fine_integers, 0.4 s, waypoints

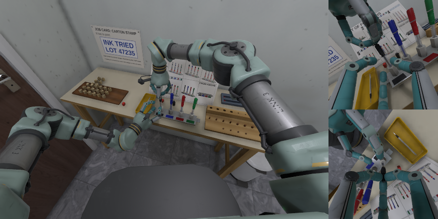R 610 -7 134, 0 0 -100, 99 -17 0, 7, tips 0 -11 132, 10 6 132, -10 6 132. L 575 22 83, 82 -57 0, -57 -82 0, 36, tips 0 26 147, 22 -13 147, -22 -13 147. Base. Camera 105 -3 594, 66 -3 -75, -5 -100 0
61004,-735,13357,-23992,-20262,25,683,0,-1061,13228,1033,586,13211,-1017,592,13246,57524,2199,8338,18747,-5789,18753,3562,0,2620,14676,2213,-1270,14682,-2232,-1278,14660,0,0,0

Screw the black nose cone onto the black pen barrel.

60960,-818,13273,-24000,-20251,22,0,0,-159,12531,-258,-181,12197,353,-167,12117,57540,2188,8332,18749,-5791,18752,3558,0,2548,14671,2172,-1271,14678,-2191,-1273,14655,-5,8,3
